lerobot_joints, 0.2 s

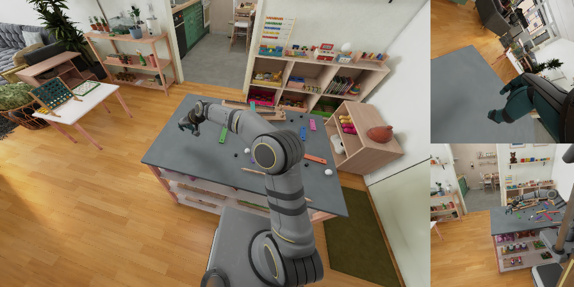R joints -25 39 26 76 7 32 -51, 448 438 134, 17 3 -99, 11 99 5, 26, tips 12 13 105, 12 66 106, 6 37 62. Torso joints 515. Base. Head 15 52. Camera 12 179 660, 59 16 -79, 26 -97 0
{"j1.pos": -25.0, "j2.pos": 39.4, "j3.pos": 26.1, "j4.pos": 75.8, "j5.pos": 7.4, "j6.pos": 32.3, "j7.pos": -51.4, "grip.pos": 32, "thumb_x.pos": 12.0, "thumb_y.pos": 12.9, "thumb_z.pos": 104.5, "index_x.pos": 12.4, "index_y.pos": 65.8, "index_z.pos": 105.6, "middle_x.pos": 5.5, "middle_y.pos": 36.5, "middle_z.pos": 62.2, "t1.pos": 515.2, "forward.pos": 0.0, "left.pos": 0.0, "turn_left.pos": 0.0, "pan.pos": 15.1, "tilt.pos": 52.0}

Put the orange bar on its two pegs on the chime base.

{"j1.pos": -13.6, "j2.pos": 32.2, "j3.pos": 28.7, "j4.pos": 88.7, "j5.pos": 13.9, "j6.pos": 29.7, "j7.pos": -52.5, "grip.pos": 32, "thumb_x.pos": 12.1, "thumb_y.pos": 12.6, "thumb_z.pos": 104.5, "index_x.pos": 12.4, "index_y.pos": 65.4, "index_z.pos": 105.6, "middle_x.pos": 5.5, "middle_y.pos": 37.1, "middle_z.pos": 61.8, "t1.pos": 515.2, "forward.pos": -0.2, "left.pos": 0.0, "turn_left.pos": 0.0, "pan.pos": 15.0, "tilt.pos": 52.0}
